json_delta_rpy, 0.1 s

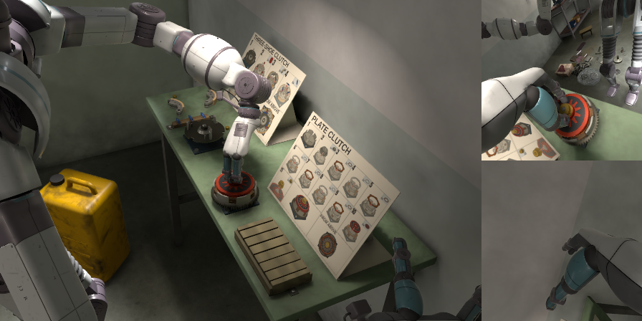R 701 -600 1230, 66 74 11, 74 -62 -24, 119, tips 21 -14 152, 30 130 154, 6 130 155. L 542 63 941, 0 0 -100, 49 87 0, 23, tips 21 -31 153, 34 -78 156, 7 -70 153. Camera 264 -1004 1827, 21 77 -61, 96 -26 0

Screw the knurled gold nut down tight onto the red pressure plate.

{"right": {"position": {"x": 0.0, "y": -0.1, "z": 0.0}}, "left": {"position": {"x": -1.6, "y": -0.2, "z": 7.1}, "grip": 0.20, "thumb": {"thumb_x": -0.2, "thumb_y": 1.5, "thumb_z": 0.0}, "index": {"index_x": 0.0, "index_y": -0.9, "index_z": 0.0}, "middle": {"middle_x": 0.0, "middle_y": -1.9, "middle_z": -0.2}}}
